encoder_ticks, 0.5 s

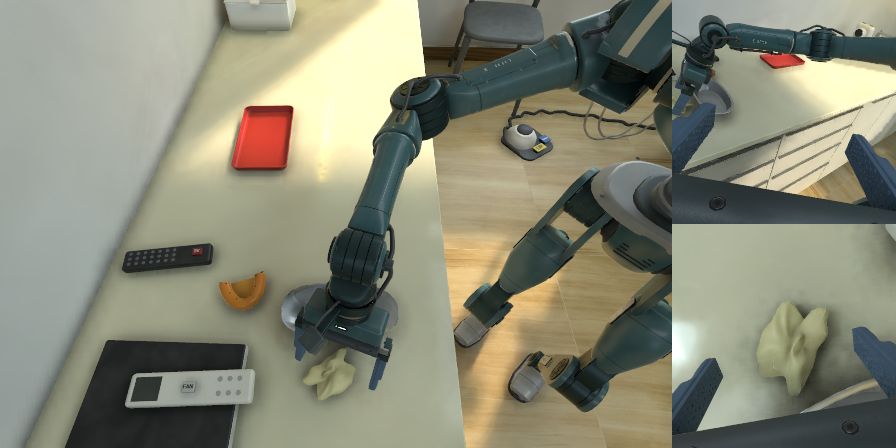R joints 65 39 -66 74 -112 66 3, 631 -225 902, 39 22 -90, 47 -88 -1, 110. L joints 28 37 -9 135 -79 70 -21, 337 66 1149, 10 -96 -25, -100 -10 0, 110. Torso joints 412. Camera 701 -121 1478, -35 -44 -83, -76 65 -3
2785,2488,1300,2891,776,2793,2081,110,2363,2470,1947,3586,1151,2844,1814,110,412

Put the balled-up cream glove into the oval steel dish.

2780,2482,1298,2879,772,2782,2078,110,2363,2470,1947,3585,1151,2845,1813,110,412
